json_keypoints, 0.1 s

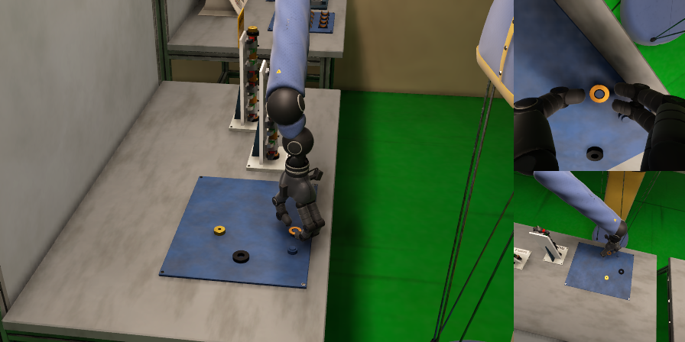R 584 -85 15, 0 0 -100, -59 81 0, 43, tips 0 -33 159, 15 32 160, -15 32 160. Base. Camera 667 1321 1022, 1 -86 -51, -100 -1 0
{"arm": {"points": [584.2, -85.3, 135.2, 602.4, -110.3, 15.1, 565.4, -59.9, 15.3], "thumb": [0.0, -33.3, 158.5], "index": [15.2, 31.6, 159.9], "middle": [-15.2, 31.8, 159.7]}, "base": [0.0, 0.0, 0.000]}

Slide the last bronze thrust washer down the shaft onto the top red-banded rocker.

{"arm": {"points": [584.1, -85.0, 130.1, 602.8, -109.9, 10.0, 565.5, -59.3, 10.2], "thumb": [0.0, -34.0, 158.9], "index": [15.2, 31.9, 160.0], "middle": [-15.2, 32.2, 159.9]}}
